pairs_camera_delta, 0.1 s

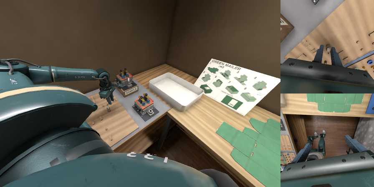R 453 72 54, 0 74 67, 79 41 -46, 110. L -203 53 651, 1 74 68, -26 65 -71, 24. Base. Head 38 42. Camera 582, 0 -74 -67

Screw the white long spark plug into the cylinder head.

R: position x=+0 y=+0 z=+0 | L: position x=-27 y=+7 z=+2 rotation rx=+0.0 ry=-13.0 rz=-11.7 | base forward=+0 left=+0 turn_left=+0.0 | head pan=-0.1 tilt=+0.0
